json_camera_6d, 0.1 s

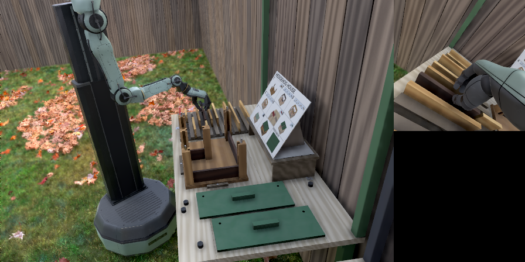R 38 -148 1933, 23 85 48, 97 -25 -3, 15, tips 19 39 148, 31 73 150, 8 73 150, -13 49 80. Base. Camera 897, -9 -87 -49
{"arm": {"position": [0.038, -0.148, 1.933], "rotation": [-0.092, -0.473, 0.876, 0.968, -0.248, -0.032], "gripper": 0.015, "thumb": [0.019, 0.039, 0.148], "index": [0.031, 0.073, 0.150], "middle": [0.008, 0.073, 0.150], "ring": [-0.013, 0.049, 0.080]}, "base": [0.000, 0.000, 0.000]}

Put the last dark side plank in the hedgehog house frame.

{"arm": {"position": [0.041, -0.132, 1.946], "rotation": [-0.093, -0.479, 0.873, 0.968, -0.249, -0.034], "gripper": 0.015, "thumb": [0.019, 0.039, 0.148], "index": [0.031, 0.073, 0.150], "middle": [0.009, 0.074, 0.150], "ring": [-0.013, 0.049, 0.079]}, "base": [0.000, 0.000, 0.000]}
